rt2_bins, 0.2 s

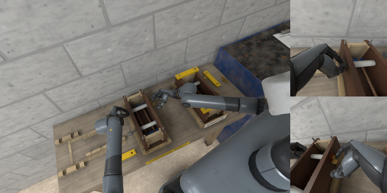R 556 -85 96, 2 79 -62, 98 -15 -15, 36, tips 17 7 124, 26 75 124, 6 44 75, -13 40 67. L 603 106 87, -9 -63 -77, -99 -2 13, 5, tips 17 -31 123, 24 -58 126, 6 -45 63, -14 -43 56. Base. Camera 98 185 931, 53 -23 -82, -53 -84 -10

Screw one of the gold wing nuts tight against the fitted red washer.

0 127 128 129 128 129 128 112 128 128 128 128 131 127 128 128 128 128 128 128 128 128 128 128 128 128 255 128 128 128 128 128 128 128 128 128 128 128 128 128 128 128
